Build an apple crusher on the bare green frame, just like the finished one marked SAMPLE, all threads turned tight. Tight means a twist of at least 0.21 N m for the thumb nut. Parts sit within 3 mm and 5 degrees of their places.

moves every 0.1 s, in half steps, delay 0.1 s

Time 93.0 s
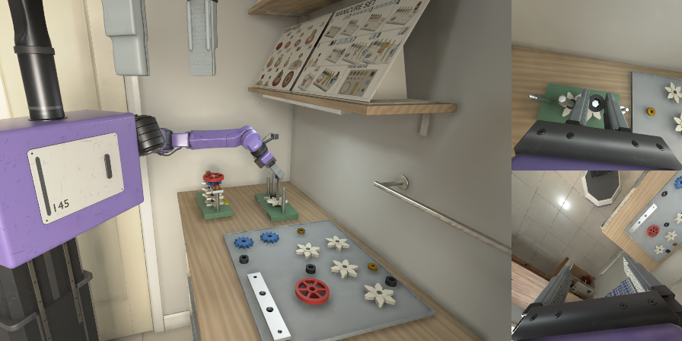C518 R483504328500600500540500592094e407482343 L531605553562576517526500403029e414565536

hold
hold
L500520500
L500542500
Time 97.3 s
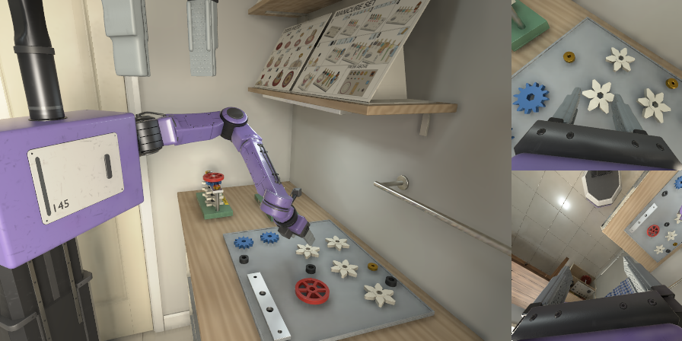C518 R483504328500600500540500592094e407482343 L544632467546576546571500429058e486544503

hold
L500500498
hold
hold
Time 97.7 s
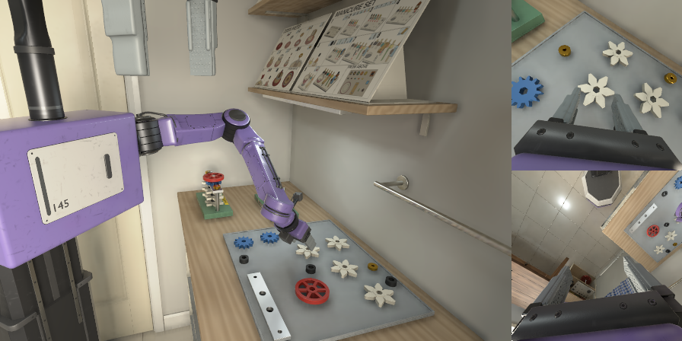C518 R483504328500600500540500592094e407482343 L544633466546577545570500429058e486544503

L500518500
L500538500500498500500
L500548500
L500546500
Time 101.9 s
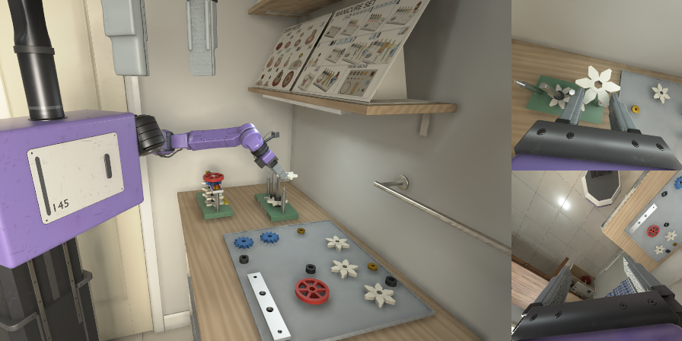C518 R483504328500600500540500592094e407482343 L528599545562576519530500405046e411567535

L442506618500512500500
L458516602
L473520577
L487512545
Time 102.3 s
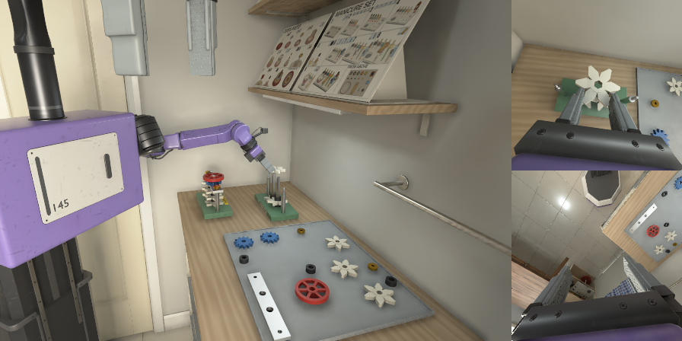C518 R483504328500600500540500592094e407482343 L520601563563577515524499403046e405569533

L493506521502500500500
hold
hold
hold
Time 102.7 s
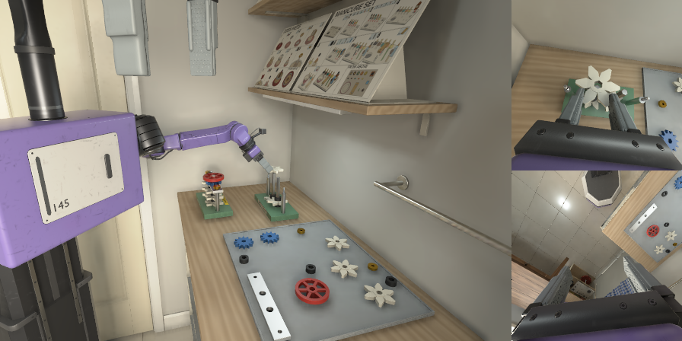C518 R483504328500600500540500592094e407482343 L519602566562576516524500403046e405569533

hold
L500502500
L500506498
L500508498
L500510498
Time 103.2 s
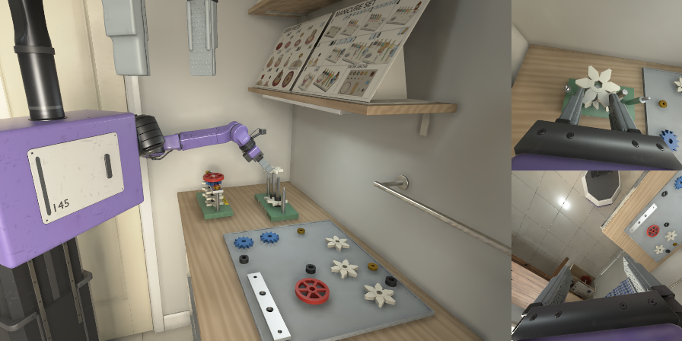C518 R483504328500600500540500592094e407482343 L519603566562577516524500403046e405569533

L500510500
L500512500
L500512500
L500510498
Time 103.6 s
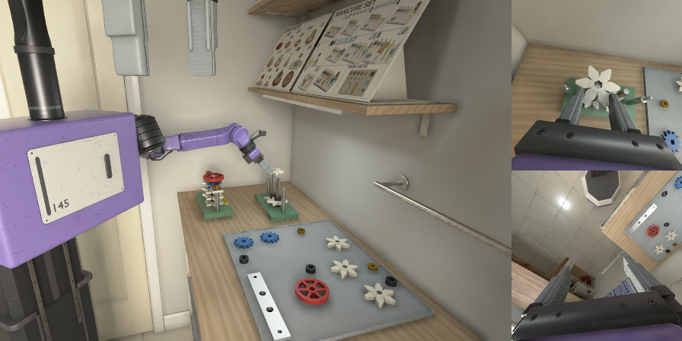C518 R483504328500600500540500592094e407482343 L519605566562577516524500403046e405570533

L498508500
L498504500500500498500
hold
hold
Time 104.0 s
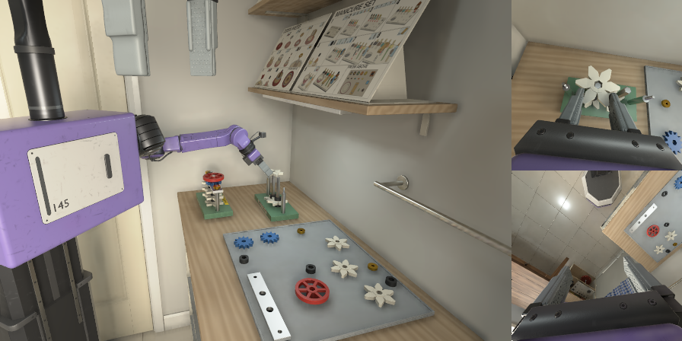C518 R483504328500600500540500592094e407482343 L519606566563576516524500403046e404570532

hold
L500518498
L500540498
L500568500
L500584500
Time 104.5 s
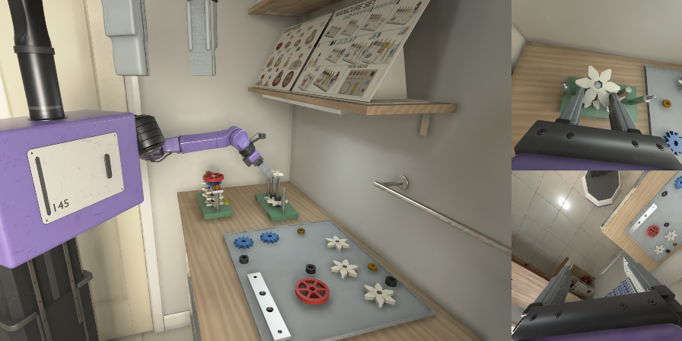C518 R483504328500600500540500592094e407482343 L519609565563576516524500403046e405572532

L500592500
L498590500e504508498
L498574500e504500502
L498554500e505488507
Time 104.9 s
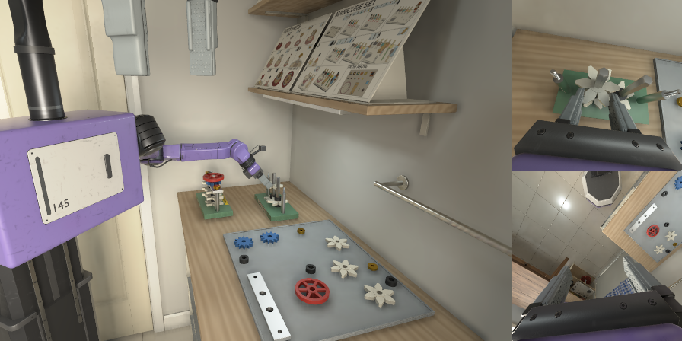C518 R483504328500600500540500592094e407482343 L519624566563576516524500403046e405575531

L498532500e503488506
L498516498500500500510e503484506
L498508500e501488506
hold
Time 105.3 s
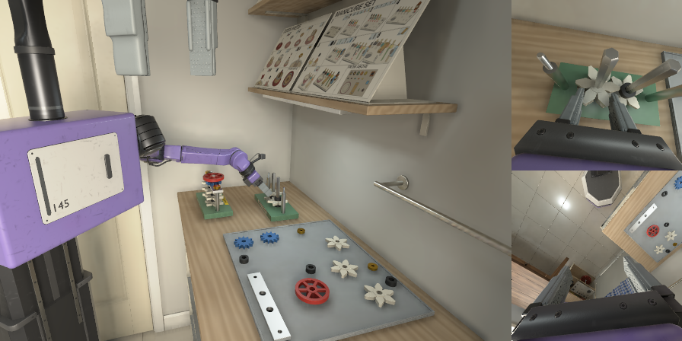C518 R483504328500600500540500592094e407482343 L519630566563576516524500403056e406573532

hold
hold
hold
L500472500
L500442500
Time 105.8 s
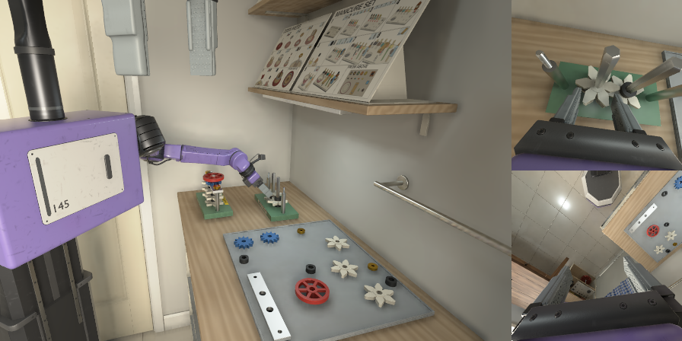C518 R483504328500600500540500592094e407483343 L519630566563576516524500403056e406572532

L500404500
L500382498
L501372494
L504378484
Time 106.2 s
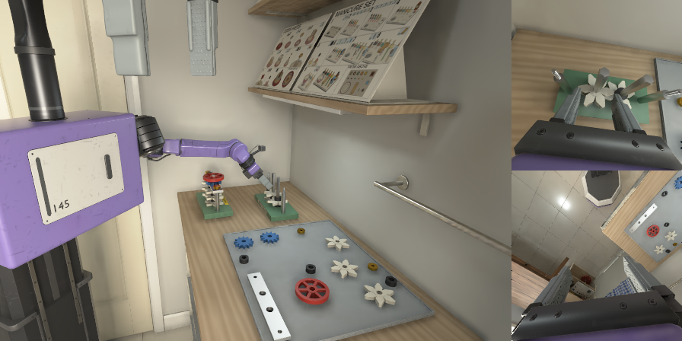C518 R483504328500600500540500592094e407483343 L519615566563576516525500403056e404566534

L511410459500498500500
L518448430500496500500
L526488398500492500500
L530512379500490500500
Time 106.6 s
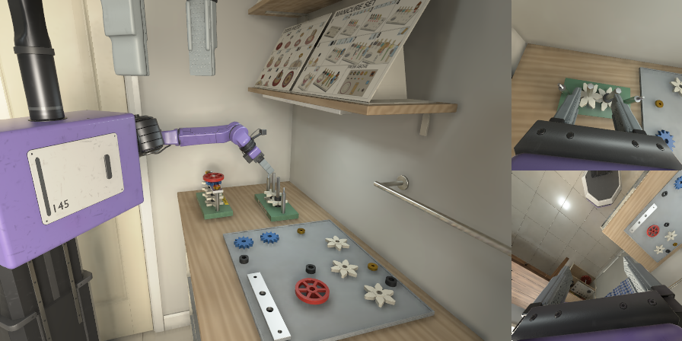C518 R483504328500600500540500592094e407483343 L521601559563576517526500403056e404562535

L531526369500488500500
L534530367500488500497
L532532367498488500500
L532532367498490500495
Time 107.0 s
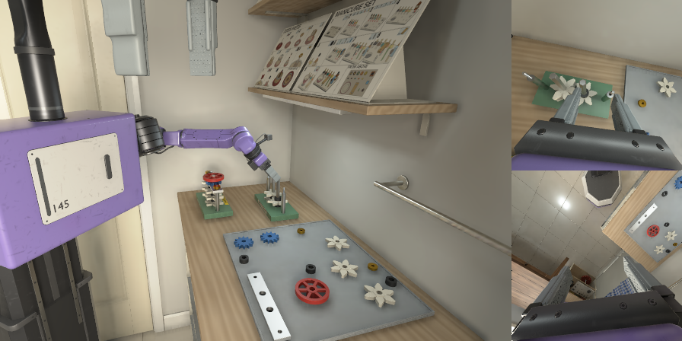C518 R483504328500600500540500592094e407483343 L526605538561576521532501405053e410562536

L532532367498490500500
L532530365500490500497
L532530365500488500500
L532532365500488502497
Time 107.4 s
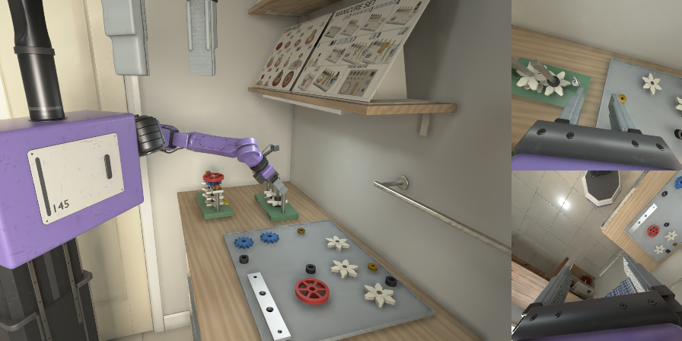C518 R483504328500600500540500592094e407482343 L531610516560576525538500408047e425561538

L532532367500488502500
L532532367500488500497
L532530367500488500500
L530530367500488500500
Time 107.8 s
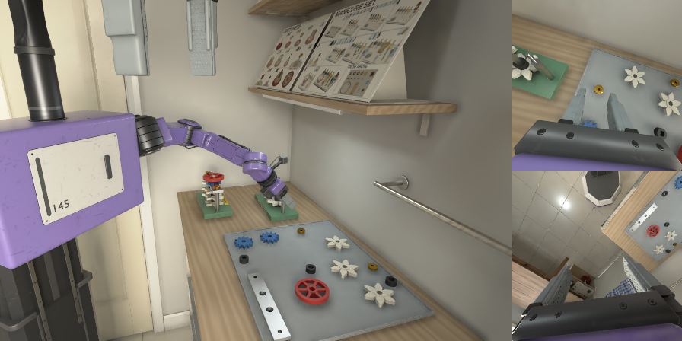C518 R483504328500600500540500592094e407482343 L537615494558576529545500411041e449553534

L532530367500488500500
L530532367498490500500
L532536367498490500500
L529542369498490502500
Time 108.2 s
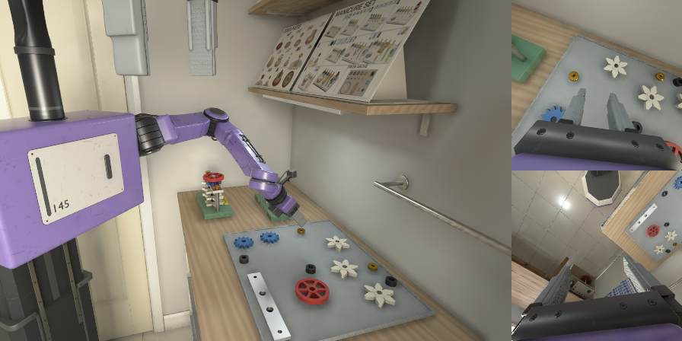C518 R483504328500600500540500592094e407482343 L542621473556576533551500414041e475542517

L527548374
L524552384498494502500e574518384
L519546406498498500500
L514538431
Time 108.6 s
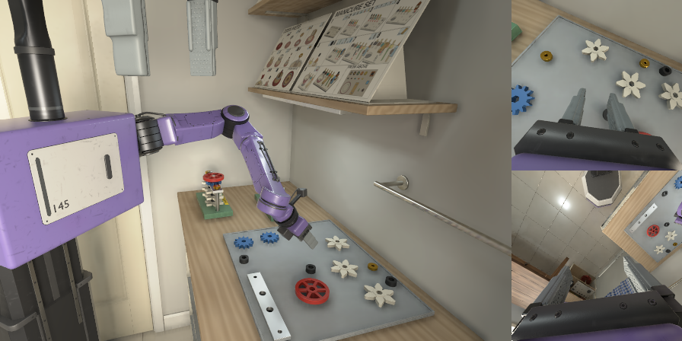C518 R483504328500600500540500592094e407482343 L547628453554577536555500416041e489543497

L509522461
hold
hold
hold
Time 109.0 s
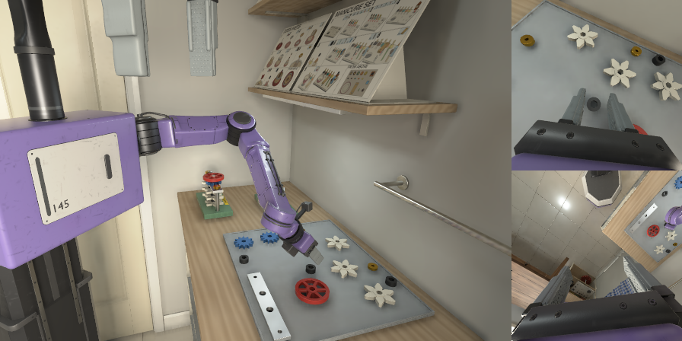C518 R483504328500600500540500592094e407482343 L548632446554577535555500417041e491545492

hold
hold
L500520500
L500538500500502500500
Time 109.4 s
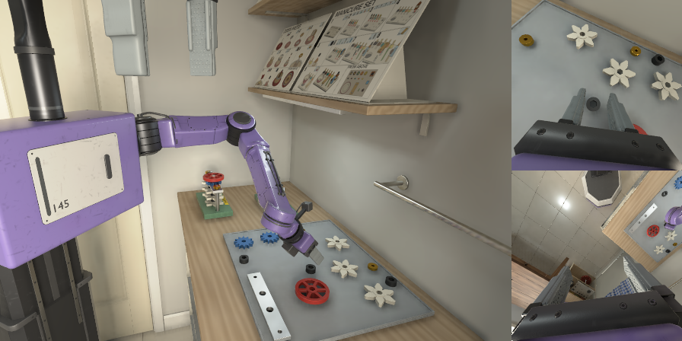C518 R483504328500600500540500592094e407482343 L548633446554577535555500416041e491545492

L500550502
L500546500
L500534502
L500520500
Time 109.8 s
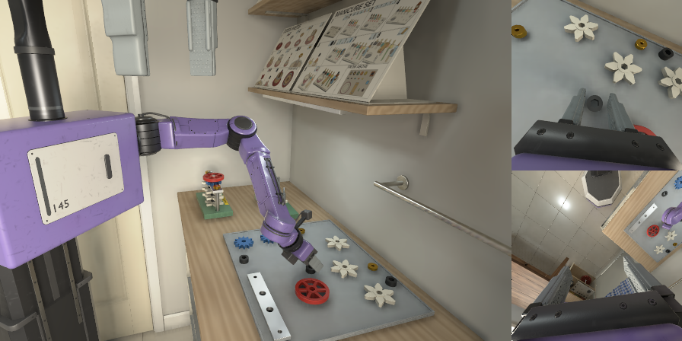C518 R483504328500600500540500592094e407482343 L548640446554577535554500416041e492549490

hold
hold
hold
L500500500500500500460
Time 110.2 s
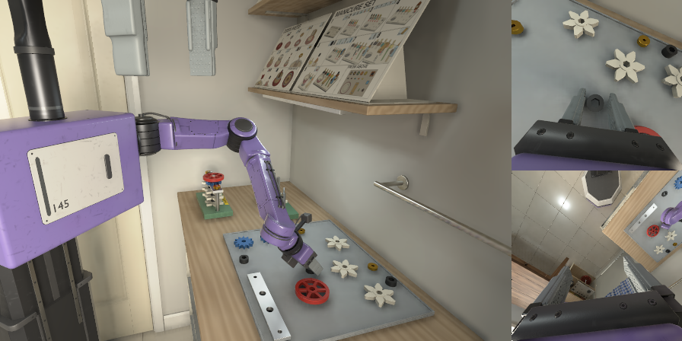C518 R483504328500600500540500592094e407482343 L548641446554577535554500416041e492550490

hold
hold
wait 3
L498470500
L499442506
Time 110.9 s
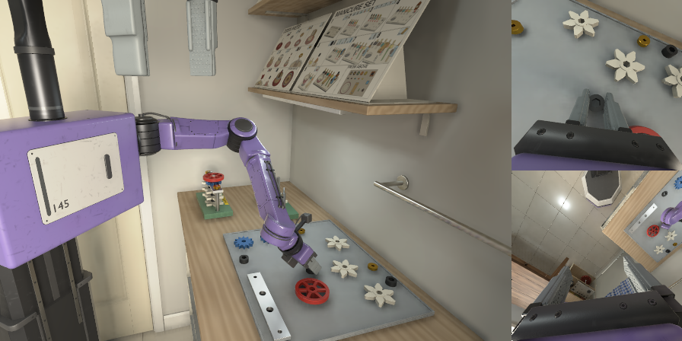C518 R483504328500600500540500592094e407482343 L548641446554577535554500416029e492549490

L503418529
L507414561502502500500
L513426596502506500500
L516442621500512500500
